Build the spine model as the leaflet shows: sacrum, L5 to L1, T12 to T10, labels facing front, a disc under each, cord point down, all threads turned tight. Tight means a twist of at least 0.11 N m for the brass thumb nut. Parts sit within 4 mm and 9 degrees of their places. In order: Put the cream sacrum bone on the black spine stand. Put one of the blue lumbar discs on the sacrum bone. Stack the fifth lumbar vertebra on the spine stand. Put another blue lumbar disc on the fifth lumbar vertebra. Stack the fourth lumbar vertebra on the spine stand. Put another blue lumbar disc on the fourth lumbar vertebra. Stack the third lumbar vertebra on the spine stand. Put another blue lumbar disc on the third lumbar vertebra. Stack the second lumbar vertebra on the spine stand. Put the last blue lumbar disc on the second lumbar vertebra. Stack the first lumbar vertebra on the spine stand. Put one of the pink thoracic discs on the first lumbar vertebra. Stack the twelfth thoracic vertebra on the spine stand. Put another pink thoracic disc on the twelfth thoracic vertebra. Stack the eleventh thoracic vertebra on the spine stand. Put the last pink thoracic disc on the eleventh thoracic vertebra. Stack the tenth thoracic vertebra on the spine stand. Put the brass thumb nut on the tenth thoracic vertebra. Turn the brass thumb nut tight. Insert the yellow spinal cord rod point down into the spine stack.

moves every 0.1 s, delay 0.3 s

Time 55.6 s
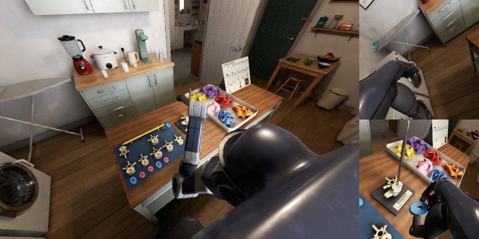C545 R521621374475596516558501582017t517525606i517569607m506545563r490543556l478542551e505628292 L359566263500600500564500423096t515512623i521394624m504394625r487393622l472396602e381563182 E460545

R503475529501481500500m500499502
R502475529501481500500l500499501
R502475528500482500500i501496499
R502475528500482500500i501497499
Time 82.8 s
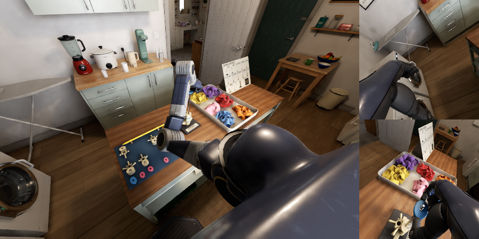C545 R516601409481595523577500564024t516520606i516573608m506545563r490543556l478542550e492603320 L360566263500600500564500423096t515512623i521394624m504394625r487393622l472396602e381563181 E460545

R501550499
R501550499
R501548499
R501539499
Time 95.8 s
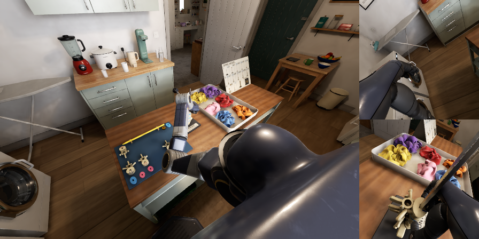C545 R516637408482595523580501560034t515513611i515582612m506542570r490541561l478540555e496617307 L360565263500600500564500423096t515512623i521394624m504394625r487393622l472396602e381563182 E460545

Rm500501504r500500502
Rr500500502l500500501
hold
R502500499r500499501
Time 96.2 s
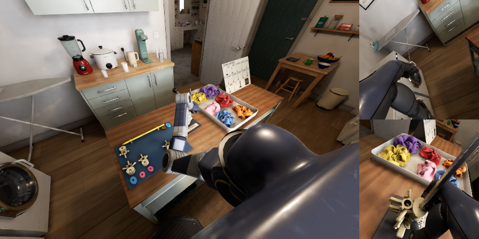C545 R516637408482595524580500560034t515513611i515581612m506543574r490541564l479539559e496617307 L359565263500600500564500423096t515512623i521394624m504394625r487393622l472396602e381563182 E460545

R504492497
R506484489500499500500t501503497i501496497m499500500
R510479474500497500500t500505499i501494499m500500497r500500499
R505486464500493500500t500500499i500499498m500500498r500500501
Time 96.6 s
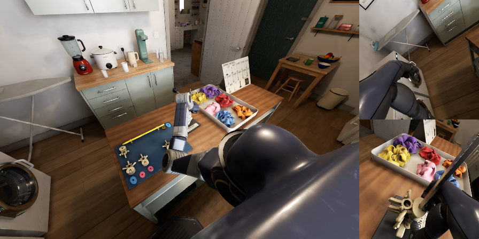C545 R517636408482595523580501560035t515513611i515581612m506544576r490541566l479539559e496617307 L359565263500600500564500423096t515512623i521394624m504394625r487393622l472396602e381563182 E460545

R488503464500487500500t499502500i500497499r501500500
R472517469500483500500t500510499i501490497m500500497r500500498l500501498
R467521473499482500500t501502497i501499498m500499500r500499500l500501500
R467521478499481500500t501499498r500500501l500500501
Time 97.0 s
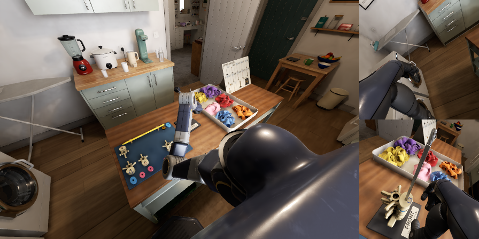C545 R518630396480595523575500566030t516516609i516578610m506544574r490540566l479539559e497620302 L360565263500600500564500423096t515512623i521394624m504394625r487393622l472396602e381563182 E460545

R467522486500481500500t500496498
R468522496500481501500t500498499
R470522506500481501500
R472522517500482500500
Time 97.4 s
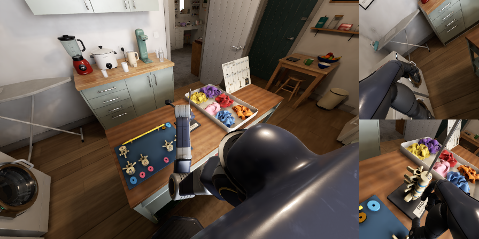C545 R503638386475596516554500584026t516518607i517576608m506543574r490540566l478539559e503628288 L359565263500600500564500423096t515512623i521394624m504394625r487393622l472396602e381563182 E460545

R472522527500482500500
R473522533500482500500
R475523535500483501500
R480524531501486501500
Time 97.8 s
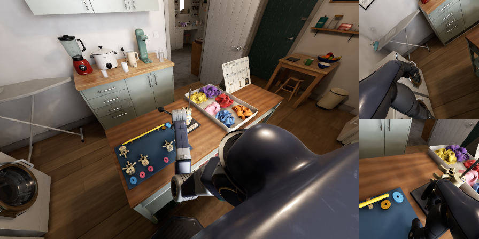C545 R489648390472596508528500596027t516518606i517577608m506543574r490540566l478539560e505630287 L359565263500600500564500423096t515512623i521394624m504394625r487393622l472396602e381563182 E460545

R489523519501491500500e496491515
R496519508501496500500
R500510502
hold
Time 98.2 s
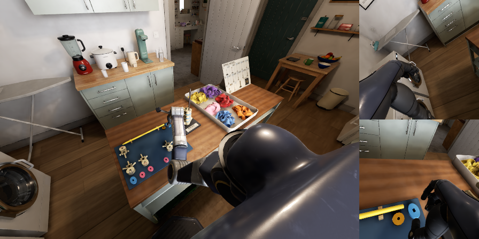C545 R479658403471596500505501600027t516518606i517577608m506543574r490540566l478539560e502624299 L360565263500600500564500423096t515512623i521394624m504394625r487393622l472396602e381563181 E460545

hold
hold
R500507501
R500514502500501500500
R501517501
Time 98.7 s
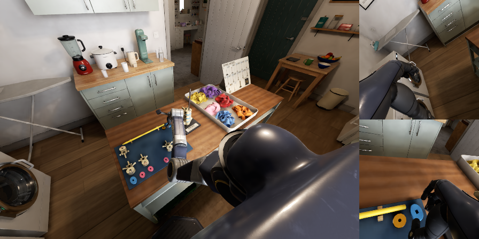C545 R479662404471596501503500600027t516518606i517577608m506543574r490540566l478539560e501623301 L360566263500600500564500423096t515512623i521394624m504394625r487393622l472396602e381563182 E460545

R501517500
R501513500
R501509499
R501505499
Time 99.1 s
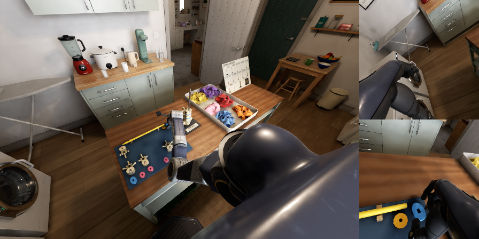C545 R479667405471596501504500600027t516518606i517577608m506543574r490540566l478539560e502624301 L360566263500600500564500423096t515512623i521394624m504394625r487393622l472396602e381563182 E460545

hold
Rt500504500i500496500
Rt501512500i501488500
Rt501510500i501491500
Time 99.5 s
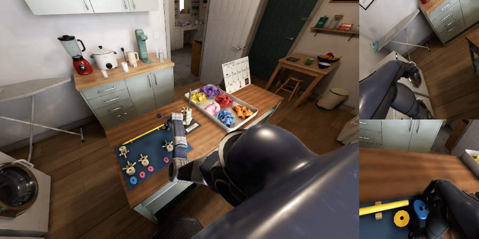C545 R479670405471596501504500600027t516518606i517577607m506543574r490540566l478539560e502624301 L359566263500600500564500423096t515512623i521394624m504394625r487393622l472396602e381563182 E460545

Rt500502499i500499499m500500499r500500499l500500499
Rt500502499i500498498m500500497r500500497l501500497
Rt500504498i501495497
Rt500502500i501497499m500500497r500500497l501501497
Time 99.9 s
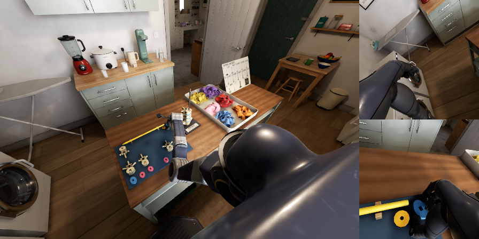C545 R479670405471596501504500600018t517524606i517570608m506543574r490540566l478539560e502624301 L359566263500600500564500423096t515512623i521394624m504394625r487393622l472396602e381563182 E460545

Rt500503499m500500497r500500497l501501497
R501500499t499500500i499500500m500500497
R501496499t500503500i500497500m500500497r499500497l500500498
R501489500m500500497r499500497l500500498
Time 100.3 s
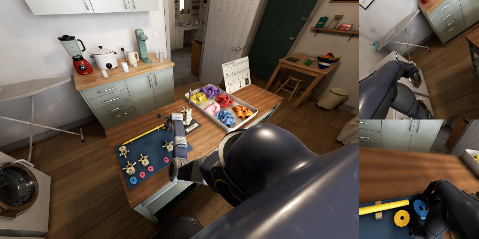C545 R479670405471596501504500600018t517524606i517570607m506543571r491540563l479539556e503624301 L359566263500600500564500423096t515512623i521394624m504394625r487393622l472396602e381563182 E460545

R501479499500502500500
R501470498500505500500m500501498r500501498l500501499
R502466496500510500500i500496499
R504465495500515500500t500504499r500502499
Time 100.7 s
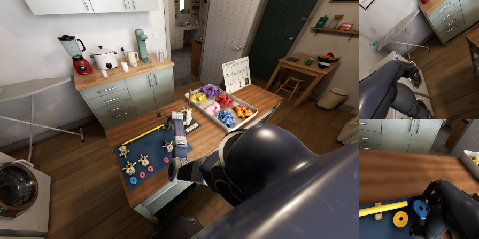C545 R479667405471596501504500600018t517524606i517570607m506543567r490540559l479540554e502624301 L360566263500600500564500423096t515512623i521394624m504394625r487393622l472396602e381563182 E460545

R504467495500517500500
R504469495500518500500t501505499i501496499m500500499r500501499l500501499
R504471494500518500500t501506498i501495498m500501498r500501498
R505471494500518500500i501494498
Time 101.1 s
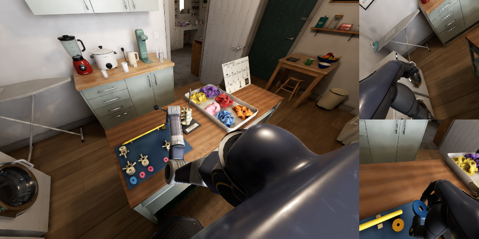C545 R480652403471596506522500598018t517524606i517570607m506544565r490541558l479541553e499623299 L360566263500600500564500423096t515512623i521394624m504394625r487393622l472396602e381563182 E460545

R506472495500518500500t501507498i501493498l500500499
R507472496500518500500t500508498i501492498m500500499
R509473496499518500500e484486505
R511474496499518500500i501492497e484484506
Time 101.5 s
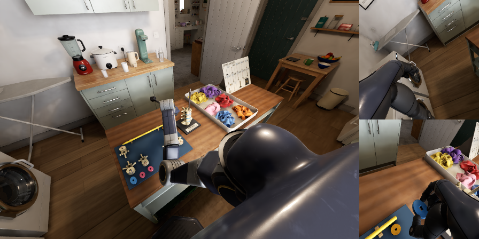C545 R482638401474595515550500586018t517524606i517570607m506545564r490542556l478542552e493619298 L360566263500600500564500423096t515512623i521394624m504394625r487393622l472396602e381563182 E460545

R512474497500518500500t501508497
R513475498500517499500
R515476498500517499500
R516477499500518500500t502506498i501495498
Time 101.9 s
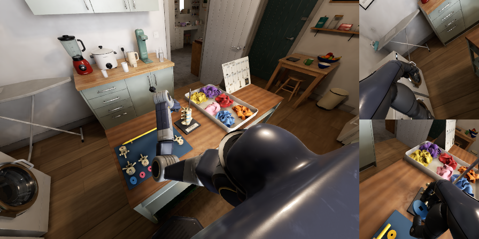C545 R486626400479595521572500569018t516524606i517569608m506545563r490542556l478542551e486613301 L360566263500600500564500423096t515512623i521394624m504394625r487393622l472396602e381563182 E460545

R517477500499518500500t501504499i500497499
R518477500499518500500m500500501r500500501
R519478500500518500500l501500501
R520479500500518500500m500500502
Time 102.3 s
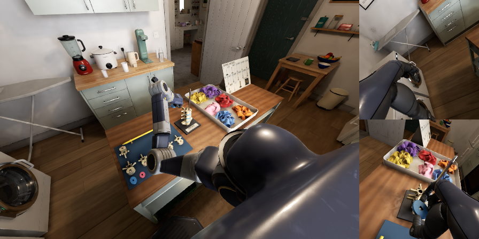C545 R493615400486596526588500548018t517524606i517570608m506545563r490542556l478542551e483606306 L360566263500600500564500423096t515512623i521394624m504394625r487393622l472396602e381563182 E460545

R520479500500518500500
R520479500500518500500
R521479500500518500500
R521478501500517500500
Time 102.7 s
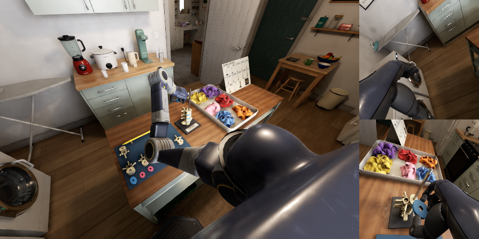C545 R501606400492596528597500525018t517524606i517570608m506545564r490542557l479542552e482601311 L360566263500600500564500423096t515512623i521394624m504394625r487393622l472396602e381563182 E460545

R520478501500517500500
R520480501500517500500e501475516
R516485500500513500500e498477510
R510490500500508500500e498483506
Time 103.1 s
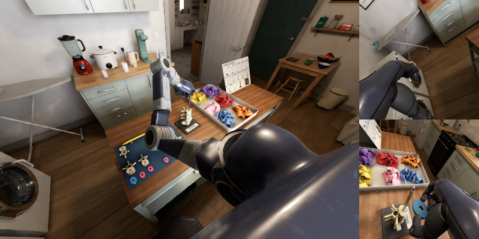C545 R509596400500595530600500499018t517524606i517570608m506545565r490542557l479542552e482592319 L360566263500600500564500423096t515512623i521394624m504394625r487393622l472396602e381563182 E460545

R506495499500504499500
R503499499
hold
hold
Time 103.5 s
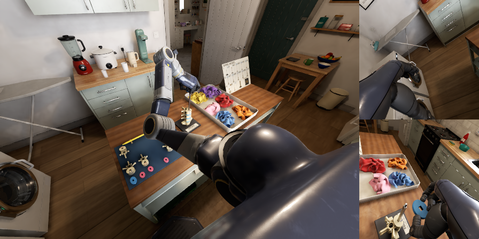C545 R515590401505596529598500482018t517524606i517570608m506545565r490542557l479542552e482583324 L360566263500600500564500423096t515512623i521394624m504394625r487393622l472396602e381563182 E460545

hold
R502501505500502500500
R503501511500503500500
R504502516500504501500
R505503518500505501500
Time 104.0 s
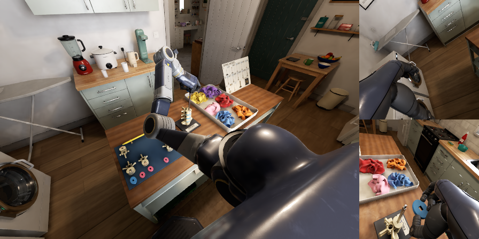C545 R515590401506595529598500481018t517524606i517570608m506545565r490542557l479542552e482583324 L360566263500600500564500423096t515512623i521394624m504394625r487393622l472396602e381563182 E460545

R504505512501504500500i501496499
R502507504t500505499i501495499m500500499
R501507500t500504499
R501505499i500496499
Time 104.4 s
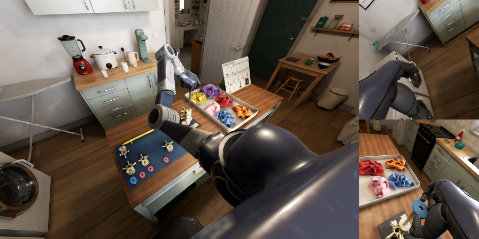C545 R517591408508596529596500474018t517524606i517570608m506545565r490542557l479542552e487577330 L360566263500600500564500423096t515512623i521394624m504394625r487393622l472396602e381563181 E460545

hold
Rm500499501
hold
hold
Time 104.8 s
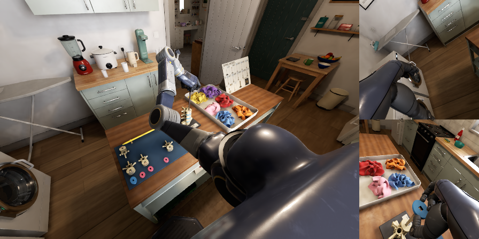C545 R517593409508595529596500474018t516524606i517570608m506545564r490542557l479542552e487578330 L360566263500600500564500423096t515512623i521394624m504394625r487393622l472396602e381563182 E460545

R501505500
R501510500
R501512499
R501513499
R501518499
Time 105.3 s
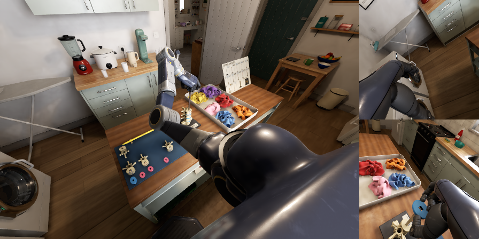C545 R517595409508595529596500474018t516524606i517570608m506544565r490542557l479542552e487580330 L360566263500600500564500423096t515512623i521394624m504394625r487393622l472396602e381563182 E460545

R501525499
R501536499
R501547499e501520492
R501551499
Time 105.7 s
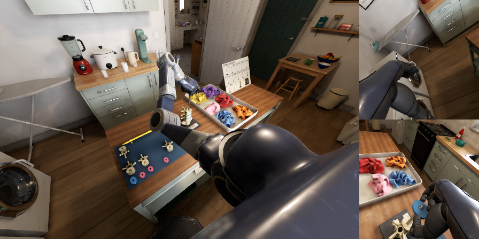C545 R517600409508595529597500474018t516524606i517570608m506544565r490542557l479542552e487582329 L360566263500600500564500423096t515512623i521394624m504394625r487393622l472396602e381563182 E460545

R501549499
R501542499t501504499
R501532499
R501520499
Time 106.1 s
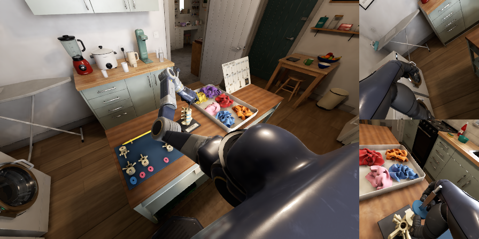C545 R517622409508595529596500474018t516524606i517570608m506544565r490542557l479542552e489594324 L360566263500600500564500423096t515512623i521394624m504394625r487393622l472396602e381563181 E460545

R501511499t500503499i500497499
Rt500501500i500499500
Rt500499500i500501500
Rt500498500i500502500
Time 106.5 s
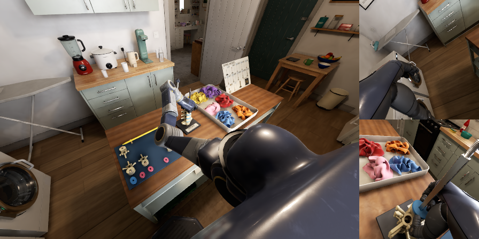C545 R517633409508595529597500474018t517524606i517570608m506544565r490542557l479542552e490597323 L360566263500600500564500423096t515512623i521394624m504394625r487393622l472396602e381563181 E460545

R501501500t499496501i499503500
Rt499495501i499504500
Rt497493501i499506500m500499504r500498503l500499502
Rt499496500m500500506r500497504l501497503
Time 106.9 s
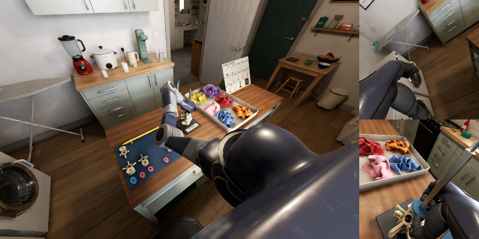C545 R517634409508595529597500474021t517522606i517572608m506544565r490542557l479542552e490597323 L360566263500600500564500423096t515512623i521394624m504394625r487393622l472396602e381563181 E460545

Rm500500506r500497504l501497504
Rm500500505r500500505
Rt501500500
Rm500500502r500501503l500500502
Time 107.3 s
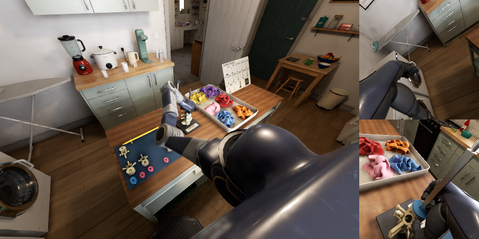C545 R517634409508595529597500474029t515517607i516577608m506544570r490540561l479539555e491597323 L360566263500600500564500423096t515512623i521394624m504394625r487393622l472396602e381563181 E460545

Rr500500502
Rm500500501
Rl500500501
R501499499
R500492496l500501501
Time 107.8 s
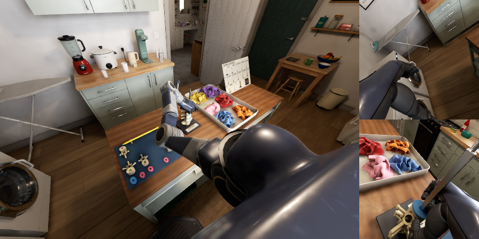C545 R517634409508595529597500474029t516517607i516578608m506543574r490540566l479538558e491597323 L360566263500600500564500423096t515512623i521394624m504394625r487393622l472396602e381563181 E460545

R498484491t500498501i500502501
R493480478
R486481465499498500500l500500501e481511472
R477492459499494500500e480516463
R469505460500492500500
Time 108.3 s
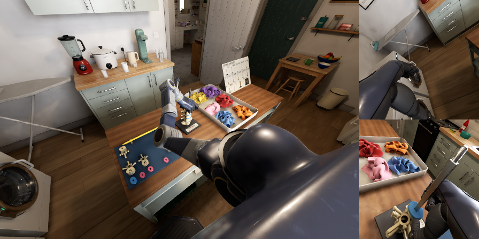C545 R516629406508595529597500474030t516516608i516579609m506543574r490540566l479539559e489597322 L360566263500600500564500423096t515512623i521394624m504394625r487393622l472396602e381563181 E460545

R466512461500491500500
R465514463500490500500
R465515463499490500500
R465515463499490500500
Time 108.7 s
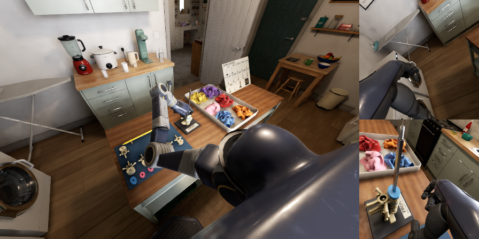C545 R503628387504595530599500485032t516515608i516579609m506543574r490540566l479539560e481607303 L360566263500600500564500423096t515512623i521394624m504394625r487393622l472396602e381563182 E460545

R465514463500489500500
R465514463500489500500e503512466
R465515464499490500500e500506465
R465515464499490500500e499502466
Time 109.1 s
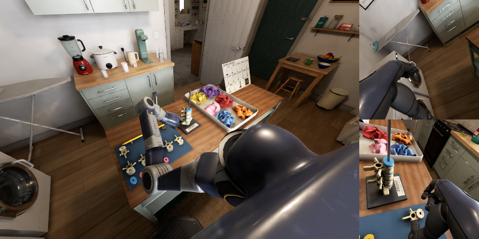C545 R487634371500595530600500501032t516515608i516579609m506543574r490540566l479539560e482615286 L360566263500600500564500423096t515512623i521394624m504394625r487393622l472396602e381563182 E460545

R465514464499490500500e503503469
R466514463499489500500e507505474
R466514463499489500500e508505477
R465514464500490501500e507503480
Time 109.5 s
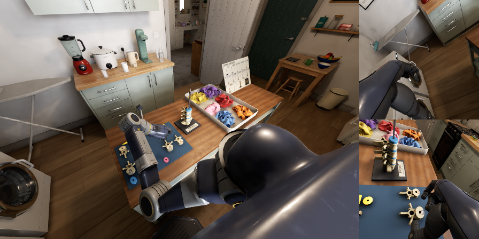C545 R471640355495595530599500516032t516515608i516579609m506543574r490540566l479539560e483617271 L360566263500600500564500423096t515512623i521394624m504394625r487393622l472396602e381563182 E460545

R465514464500490501500e505501482
R465514464499489500500
R465515464499489500500
R465514464500490501500
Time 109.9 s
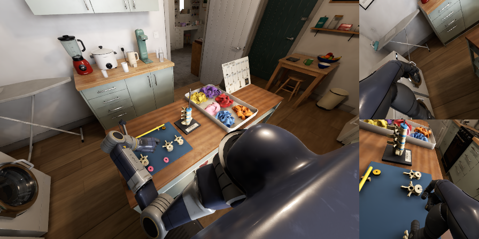C545 R457645341491595529595500530032t516515608i516579609m506543574r490540566l479539560e486619264 L360566263500600500564500423096t515512623i521394624m504394625r487393622l472396602e381563182 E460545

R466516465500490501500
R470518468499491500500
R481520479499494500500
R492519491
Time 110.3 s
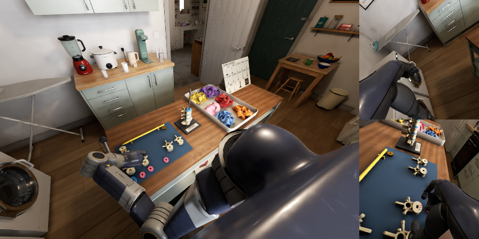C545 R439652324486595527589500546032t516515608i516579609m506543574r490540566l479539560e487618257 L360566263500600500564500423096t515512623i521394624m504394625r487393622l472396602e381563182 E460545

R499512498500499501500
R501504500
hold
hold
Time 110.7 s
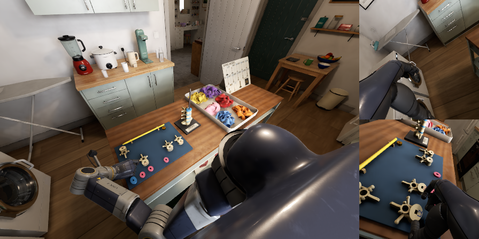C545 R433659318485596525586500551032t516515608i516579609m506543574r490540566l479539560e487618256 L360566263500600500564500423096t515512623i521394624m504394625r487393622l472396602e381563182 E460545

R501507500
R501513501
R502516501
R502516500e500500499
R501514500
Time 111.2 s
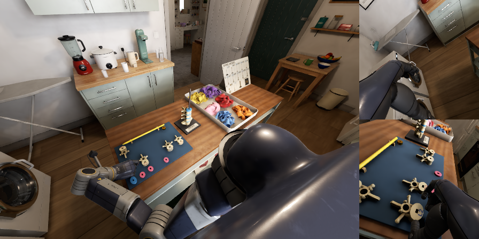C545 R433660318485596525586500551032t516515608i516579609m506543574r490540566l479539560e487618256 L359566263500600500564500423096t515512623i521394624m504394625r487393622l472396602e381563182 E460545

R501509500
hold
hold
Rt500503498i500496498
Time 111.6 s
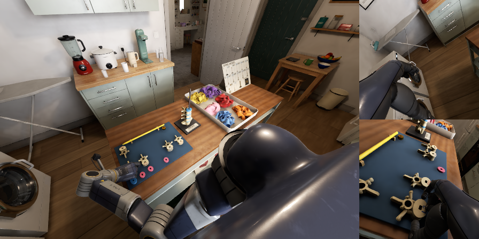C545 R433667318485596525586500551032t516515608i516579609m506543574r490540566l479539560e487618256 L359566263500600500564500423096t515512623i521394624m504394625r487393622l472396602e381563182 E460545

Rt501509499i501492499
Rt500502500i500497500l500500499
Rt500505499i501495498m500500498r500500498l501500498
Rt500506498i501493497m500500497r500500497l501500497
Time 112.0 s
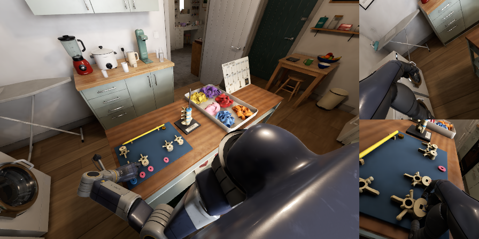C545 R433667318485596525586500551031t516515608i516579609m506543574r490540566l479539560e487618256 L359566263500600500564500423096t515512623i521394624m504394625r487393622l472396602e381563182 E460545

hold
R501501500t501508498i501493498m500500497r500500497l501500497
Ri501493498m500500497r500500497
R501500499m500500497l500500498
